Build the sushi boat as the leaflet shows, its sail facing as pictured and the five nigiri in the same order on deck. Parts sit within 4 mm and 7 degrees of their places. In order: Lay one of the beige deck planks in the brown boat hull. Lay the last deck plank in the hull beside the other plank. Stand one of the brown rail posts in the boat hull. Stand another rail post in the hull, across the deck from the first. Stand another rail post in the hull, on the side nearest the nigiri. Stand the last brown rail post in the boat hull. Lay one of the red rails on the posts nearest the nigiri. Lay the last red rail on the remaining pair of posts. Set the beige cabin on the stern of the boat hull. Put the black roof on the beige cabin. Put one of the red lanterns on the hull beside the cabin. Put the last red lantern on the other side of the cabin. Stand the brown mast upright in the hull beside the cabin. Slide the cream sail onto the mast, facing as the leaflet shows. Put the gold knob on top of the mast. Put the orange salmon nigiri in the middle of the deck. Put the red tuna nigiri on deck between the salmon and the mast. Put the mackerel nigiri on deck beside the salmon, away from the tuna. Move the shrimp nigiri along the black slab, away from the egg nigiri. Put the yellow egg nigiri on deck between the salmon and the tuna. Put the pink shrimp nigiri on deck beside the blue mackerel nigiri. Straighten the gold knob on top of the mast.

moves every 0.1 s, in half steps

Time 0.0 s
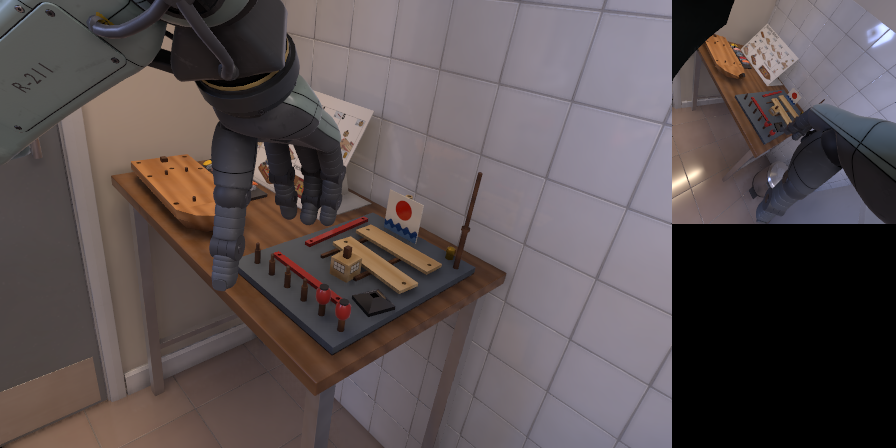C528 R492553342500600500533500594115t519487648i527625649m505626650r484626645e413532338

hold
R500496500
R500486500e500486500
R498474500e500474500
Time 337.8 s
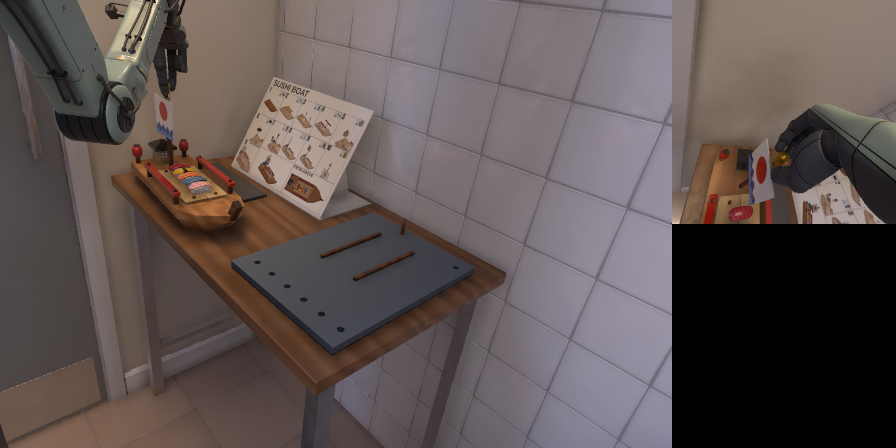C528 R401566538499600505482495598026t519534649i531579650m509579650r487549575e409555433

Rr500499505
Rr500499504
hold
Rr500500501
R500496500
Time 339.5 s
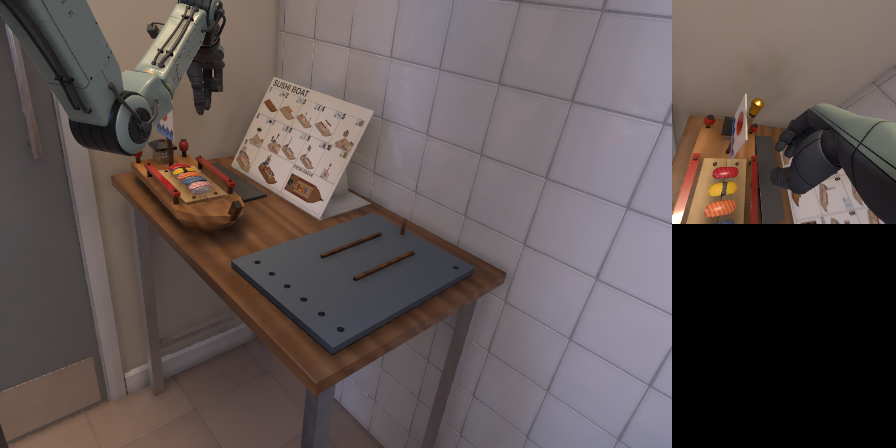C528 R424575532499600500485500599028t519533649i531579650m509580650r487548579e417557429

R498524500
R498508500
hold
hold
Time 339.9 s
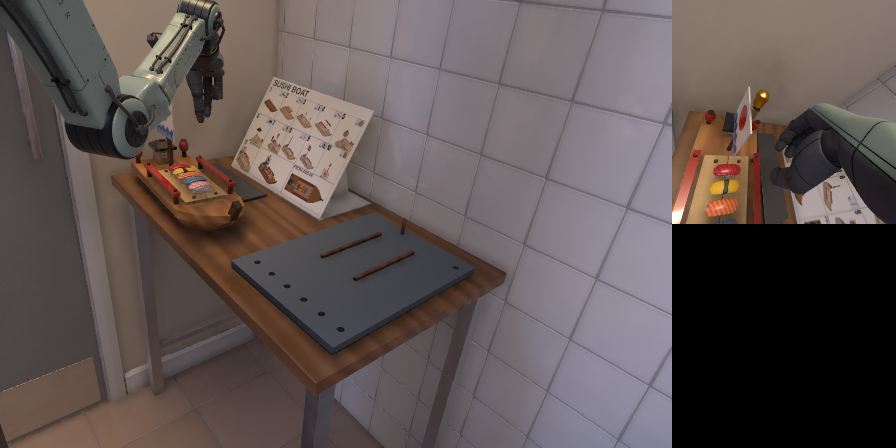C528 R424579532500600500485500599028t519533649i531579650m509580650r487548579e417558427

hold
R500500500
hold
hold
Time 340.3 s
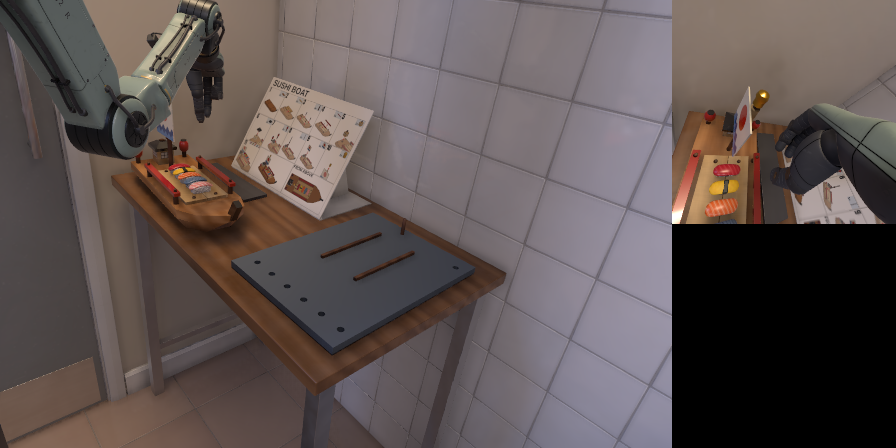C528 R424579532500600500485500599028t519533649i531579650m509580650r487548579e417558427

hold
hold
hold
hold
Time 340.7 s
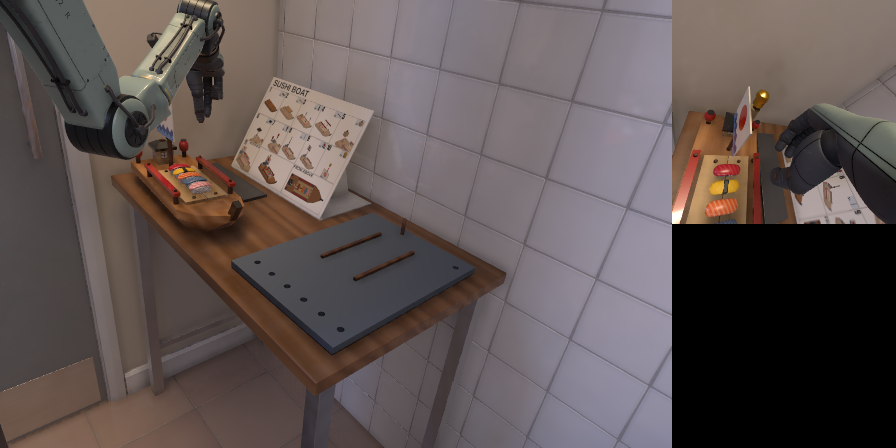C528 R424579532500600500485500599028t519533649i531579650m509580650r487548579e417558427

done
